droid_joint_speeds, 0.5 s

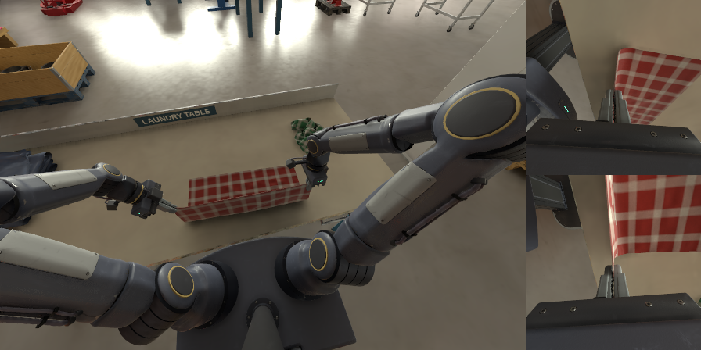R joints 15 16 11 124 -32 50 -70, 328 -255 970, -11 0 -99, 99 0 -11, 2. L joints 23 17 0 118 4 53 66, 336 256 974, -10 -44 -89, 99 -1 -11, 2. Torso joints 570. Base. Head -12 57. Camera 40 -14 1570, 53 -11 -84, -20 -98 0

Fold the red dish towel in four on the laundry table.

[-0.04, 0.44, -0.02, -0.51, 0.05, 0.34, -0.06, 1.00, -0.16, 0.44, -0.01, -0.54, -0.09, 0.32, 0.31, 1.00, 0.000, 0.000, 0.000, 0.000, 0.00, 0.00]
